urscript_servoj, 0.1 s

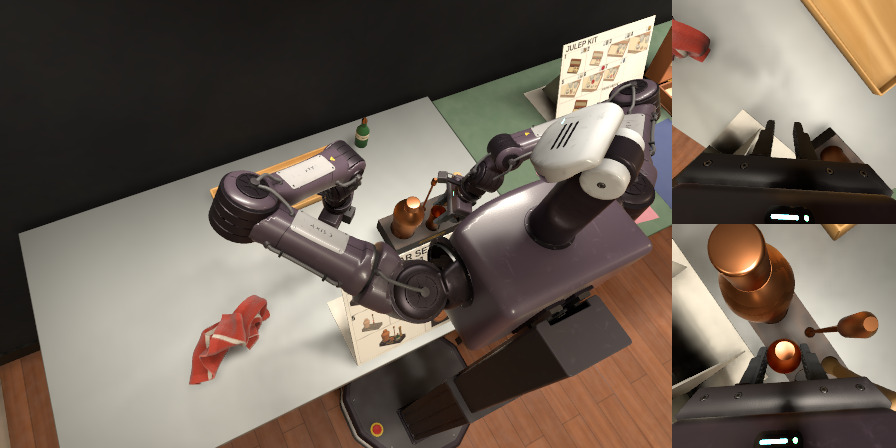R joints 85 56 -122 127 -39 -24 87, 347 -120 121, 17 30 -94, 87 -49 0, 45. L joints 115 45 -131 123 -62 2 -157, 385 198 201, 0 0 -100, 65 -76 0, 26. Torso joints 901. Base. Camera -97 488 1260, 41 -25 -88, -42 -90 6
servoj([1.4855, 0.9707, -2.1282, 2.2181, -0.6869, -0.4159, 1.5185]) # right
rq_move(150) # right
servoj([1.9986, 0.7861, -2.2913, 2.1480, -1.0755, 0.0361, -2.7361]) # left
rq_move(195) # left
set_torso([0.901])
set_base([0.000, 0.000, 0.0000])

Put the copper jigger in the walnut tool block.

servoj([1.4517, 0.9611, -2.1373, 2.1883, -0.6500, -0.4259, 1.4845]) # right
rq_move(168) # right
set_base([0.000, 0.000, -0.0001])
